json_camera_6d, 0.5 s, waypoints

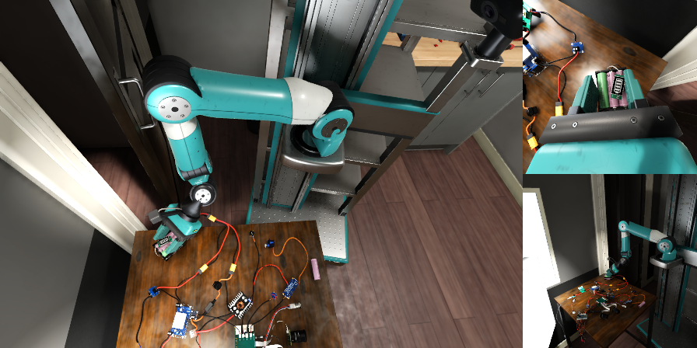R -266 190 727, -60 78 19, -73 -63 28, 43. Camera 1462, 7 -53 -85
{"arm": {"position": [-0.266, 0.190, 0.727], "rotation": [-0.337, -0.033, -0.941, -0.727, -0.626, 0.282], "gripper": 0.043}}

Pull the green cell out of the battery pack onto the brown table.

{"arm": {"position": [-0.266, 0.187, 0.723], "rotation": [-0.343, -0.026, -0.939, -0.728, -0.625, 0.283], "gripper": 0.058}}
